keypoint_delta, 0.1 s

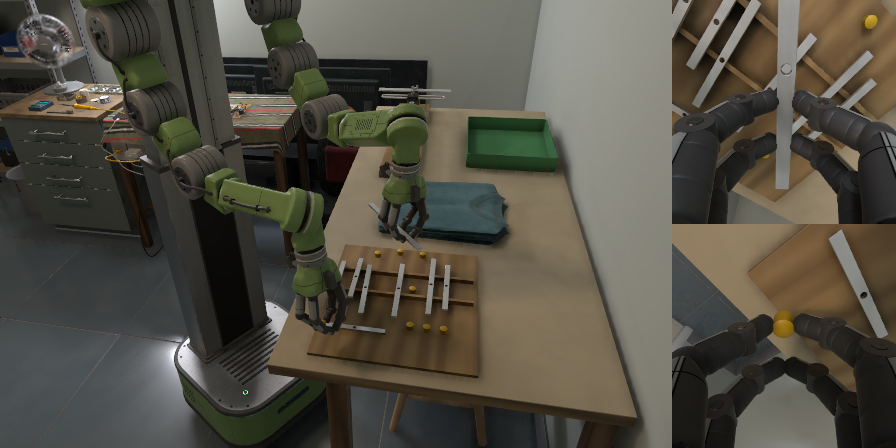R -51 740 774, 13 98 -14, 73 -1 68, 12, tips 18 -14 146, 18 14 146, -18 7 146, -18 -6 146. L 122 660 978, -1 100 0, 90 0 44, 7, tips 19 12 146, 18 -11 146, -18 -11 146, -18 12 146. Base. Camera 827, -2 54 84, 100 4 0

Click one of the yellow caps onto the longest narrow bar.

R504447502498500507485500484t500510496i500485495m500485493r500515492 L500500500494500497506500503t500489495i500516493m500516493r500483493 B500500500
